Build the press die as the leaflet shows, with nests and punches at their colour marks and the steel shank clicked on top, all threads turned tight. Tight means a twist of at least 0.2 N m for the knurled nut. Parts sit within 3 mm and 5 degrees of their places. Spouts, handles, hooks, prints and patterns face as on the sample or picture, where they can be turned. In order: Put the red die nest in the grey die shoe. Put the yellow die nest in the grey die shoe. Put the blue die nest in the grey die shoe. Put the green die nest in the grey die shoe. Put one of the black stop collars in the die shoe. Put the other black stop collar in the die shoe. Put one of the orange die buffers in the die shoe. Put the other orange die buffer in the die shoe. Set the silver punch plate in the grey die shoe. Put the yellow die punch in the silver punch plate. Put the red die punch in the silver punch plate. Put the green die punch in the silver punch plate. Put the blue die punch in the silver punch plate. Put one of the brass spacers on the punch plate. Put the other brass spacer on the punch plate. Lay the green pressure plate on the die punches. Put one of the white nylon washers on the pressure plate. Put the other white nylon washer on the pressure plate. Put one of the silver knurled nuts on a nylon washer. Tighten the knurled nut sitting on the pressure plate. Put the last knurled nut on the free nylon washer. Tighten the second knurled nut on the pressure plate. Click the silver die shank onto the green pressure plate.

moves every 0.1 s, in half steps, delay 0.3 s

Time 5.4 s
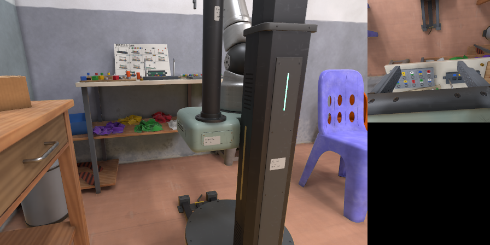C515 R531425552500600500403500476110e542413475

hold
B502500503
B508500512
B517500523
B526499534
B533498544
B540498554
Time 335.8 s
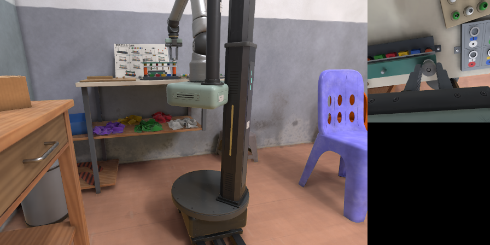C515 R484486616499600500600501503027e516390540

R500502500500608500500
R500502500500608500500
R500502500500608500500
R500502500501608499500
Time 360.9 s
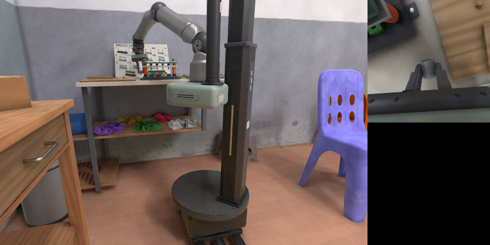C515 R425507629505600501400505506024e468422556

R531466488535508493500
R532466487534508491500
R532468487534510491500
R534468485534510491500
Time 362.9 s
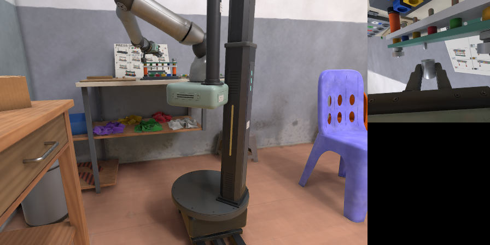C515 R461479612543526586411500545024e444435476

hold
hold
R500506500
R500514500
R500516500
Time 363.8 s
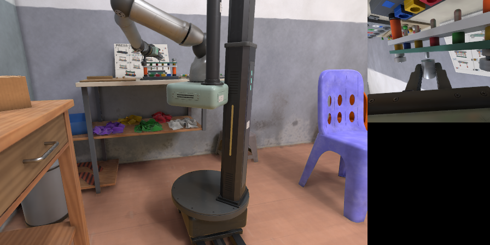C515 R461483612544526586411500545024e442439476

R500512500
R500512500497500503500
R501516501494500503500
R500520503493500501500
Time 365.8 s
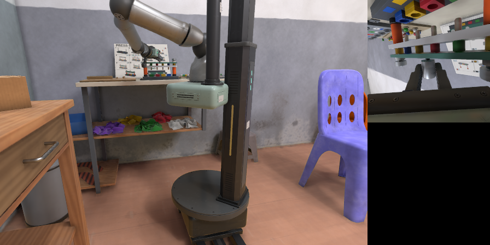C515 R461484612544526586411500545024e441440476

R500496500
hold
hold
R500504500
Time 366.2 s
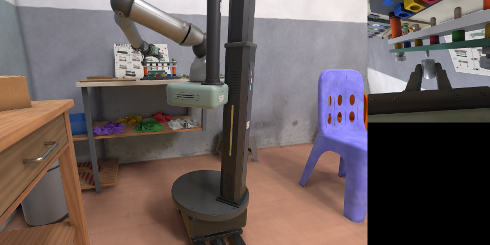C515 R461482612544526586411500545024e442438476

R500510500
R500512500499500501500
R500512500
R503512500
R500514500
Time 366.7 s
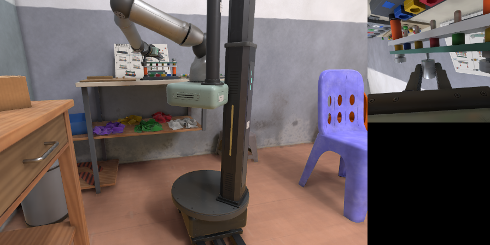C515 R461484612544526586411500545024e442439476

R500512500
R499512501497500500500
R501514501494500503500
R500520503494498503500
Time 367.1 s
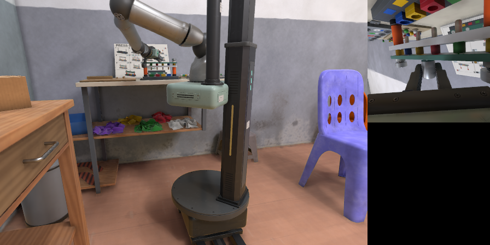C515 R461486612544526586411500545024e441441477

R500524503493498501500
R501528504492500503500
hold
hold
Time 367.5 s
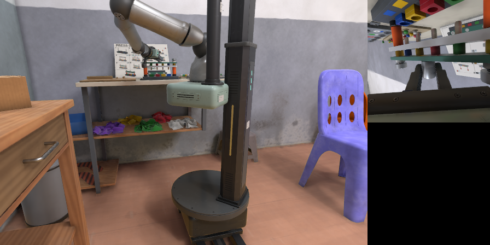C515 R461486612543527586411500545024e441440477

R501526504
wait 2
R501520501496500501500
R501512501497500500500
R500504500500500500500
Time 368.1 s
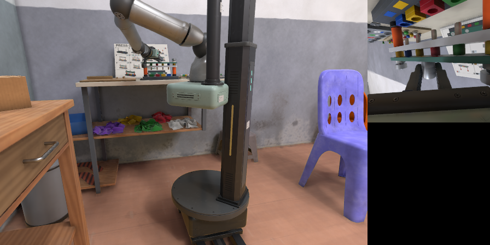C515 R461487612543528586411500545024e441440477

R500498500501500499500
R500498500501500499500
hold
hold
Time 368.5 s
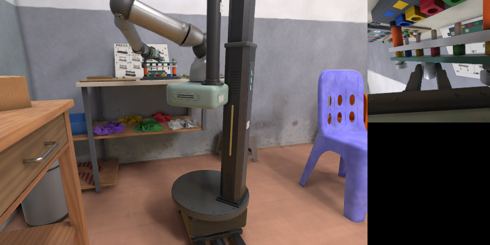C515 R461487612543527586411500545024e441440477

R500498500501500499512
hold
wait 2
R499496499
R499490499e506486500
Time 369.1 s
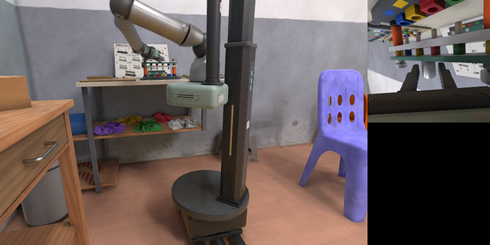C515 R461486612544527586411500545036e441441476

R500476497
R499460496
R496446493494500503500
R496438490486500506500
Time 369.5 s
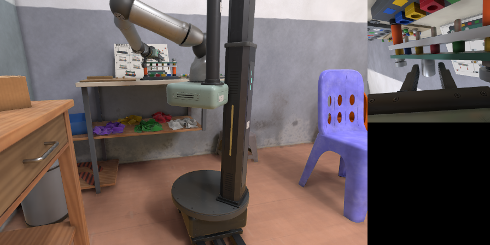C515 R461485612543526586411500545036e442438476

R496434487479500510500
R494430486475500512500
R494436489475500512540
R496448490479502510540
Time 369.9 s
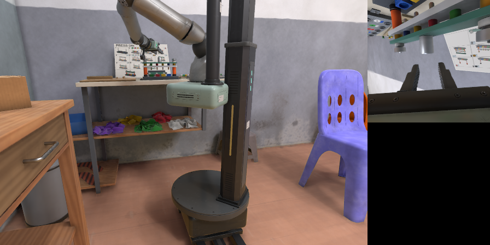C515 R460472610542534584411501545036e454418478

R497462492485502507540
R497474494492500506534
R499486499
hold
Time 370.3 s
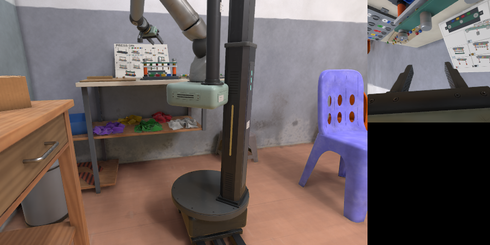C515 R459459607539552576411501545076e471400484

R500500500499500499500
hold
hold
hold
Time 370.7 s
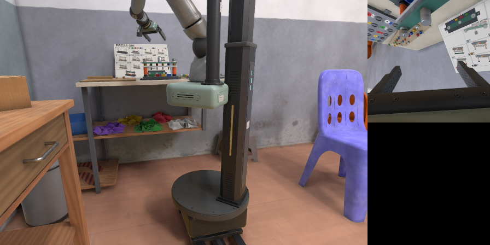C515 R458456607538554575411500545109e473399484

hold
hold
hold
hold
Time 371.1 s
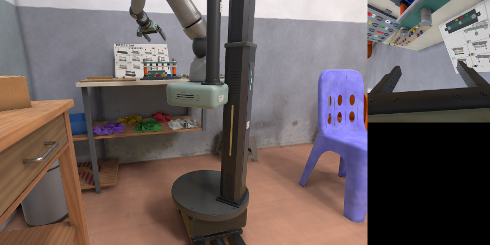C515 R458456607538555575411501545109e473399484

hold
hold
hold
hold
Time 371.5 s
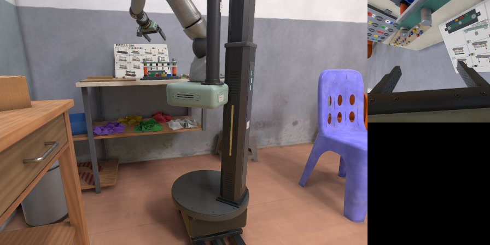C515 R458456607538555575411501545109e473399484

done
